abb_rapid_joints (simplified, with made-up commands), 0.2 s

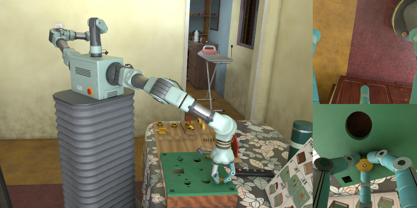R joints 78 110 -116 54 -84 75 98, 35 -810 92, 0 0 -100, 100 -4 0, 19, tips 0 -17 146, 15 4 145, -17 11 146. L joints -5 115 6 103 -97 102 -107, 361 502 338, 0 0 -100, 0 -100 0, 142, tips 0 82 147, 71 -41 147, -71 -41 147. Torso joints 369. Base. Camera -886 -1298 737, 70 65 -30, 68 -73 1
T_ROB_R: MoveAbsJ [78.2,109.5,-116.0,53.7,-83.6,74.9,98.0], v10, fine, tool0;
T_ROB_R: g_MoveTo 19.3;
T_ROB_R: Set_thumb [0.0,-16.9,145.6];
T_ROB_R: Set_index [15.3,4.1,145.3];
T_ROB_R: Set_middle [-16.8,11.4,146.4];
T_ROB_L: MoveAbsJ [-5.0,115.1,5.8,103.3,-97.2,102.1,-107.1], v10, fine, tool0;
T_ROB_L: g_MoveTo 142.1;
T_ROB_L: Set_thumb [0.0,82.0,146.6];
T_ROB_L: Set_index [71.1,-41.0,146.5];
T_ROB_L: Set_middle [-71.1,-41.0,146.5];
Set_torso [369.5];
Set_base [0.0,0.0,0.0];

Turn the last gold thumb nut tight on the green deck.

T_ROB_R: MoveAbsJ [78.2,109.1,-116.0,52.9,-83.5,75.4,98.0], v20, fine, tool0;
T_ROB_R: g_MoveTo 7.1;
T_ROB_R: Set_thumb [0.0,-17.9,145.6];
T_ROB_R: Set_index [16.2,4.1,145.3];
T_ROB_R: Set_middle [-17.8,11.4,146.4];
